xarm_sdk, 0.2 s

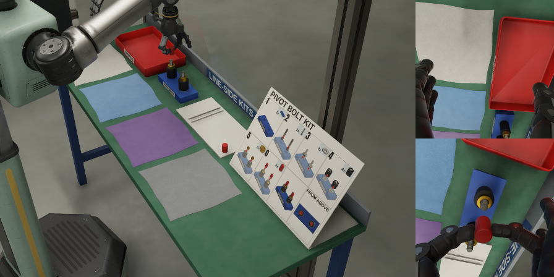R 642 -32 153, 0 0 -100, 99 17 0, 15, tips 0 -19 129, 23 78 145, 0 14 130, -23 79 145. L 597 302 221, -1 0 -100, 98 -20 -1, 126, tips 0 76 145, 23 -74 147, 0 -74 147, -23 -74 147. Base. Camera -494 -1448 1224, 52 56 -64, 73 -68 0
right.set_servo_cartesian([641.7, -31.6, 153.4, 179.9, 0.0, 99.6])
right.set_gripper_position(102)
right.move_thumb(0.0, -18.9, 128.8)
right.move_index(23.0, 78.2, 145.1)
right.move_middle(0.0, 13.8, 130.3)
right.move_ring(-23.0, 79.1, 145.0)
left.set_servo_cartesian([597.1, 302.5, 220.6, -179.7, 0.2, 78.4])
left.set_gripper_position(850)
left.move_thumb(0.0, 75.7, 144.9)
left.move_index(23.0, -74.0, 146.6)
left.move_middle(0.0, -74.0, 146.6)
left.move_ring(-23.0, -74.0, 146.6)
base.move(0.0, 0.0, 0.0)

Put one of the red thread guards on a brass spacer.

right.set_servo_cartesian([641.8, -26.1, 141.5, 179.9, 0.0, 99.7])
right.set_gripper_position(4)
right.move_thumb(0.0, -13.2, 126.4)
right.move_index(23.0, 77.8, 145.3)
right.move_middle(0.0, 3.5, 124.8)
right.move_ring(-23.0, 79.9, 144.5)
left.set_servo_cartesian([597.3, 302.5, 220.4, -179.6, 0.2, 78.4])
